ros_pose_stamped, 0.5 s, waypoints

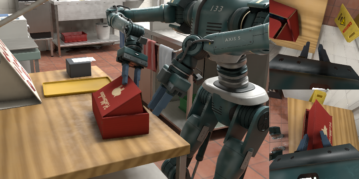R 424 -13 138, 36 54 -76, 89 4 45, 40. L 468 229 141, 51 -18 -84, 19 98 -9, 30. Base. Camera 930 996 523, -43 -84 -34, -89 46 0
right_pose: {position: {x: 0.4242, y: -0.0133, z: 0.1383}, orientation: {x: -0.603, y: -0.719, z: -0.344, w: 0.040}}
right_gripper: {position: 0.0397}
left_pose: {position: {x: 0.4681, y: 0.2290, z: 0.1414}, orientation: {x: 0.080, y: 0.956, z: -0.069, w: 0.274}}
left_gripper: {position: 0.0300}
base: {forward: 0.0000, left: 0.0000, turn_left: 0.000}

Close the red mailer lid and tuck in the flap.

right_pose: {position: {x: 0.4098, y: -0.0202, z: 0.1089}, orientation: {x: -0.577, y: -0.742, z: -0.341, w: -0.001}}
right_gripper: {position: 0.0548}
left_pose: {position: {x: 0.5145, y: 0.3033, z: 0.1616}, orientation: {x: 0.059, y: 0.989, z: -0.081, w: 0.105}}
base: {forward: -0.0002, left: 0.0000, turn_left: 0.000}
